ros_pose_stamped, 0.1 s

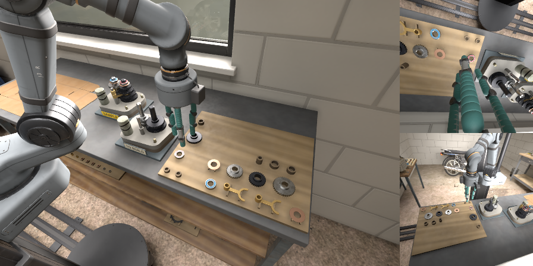R 377 -335 137, -1 1 -100, -82 57 1, 48. Base. Camera 27 -577 557, 63 33 -70, 43 -90 -4
pose: {position: {x: 0.3765, y: -0.3347, z: 0.1370}, orientation: {x: 0.463, y: -0.886, z: -0.007, w: 0.001}}
gripper: {position: 0.0477}
base: {forward: 0.0000, left: 0.0000, turn_left: 0.000}

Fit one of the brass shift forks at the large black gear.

pose: {position: {x: 0.3710, y: -0.3498, z: 0.1324}, orientation: {x: 0.388, y: -0.921, z: -0.004, w: 0.001}}
base: {forward: 0.0000, left: -0.0001, turn_left: 0.000}
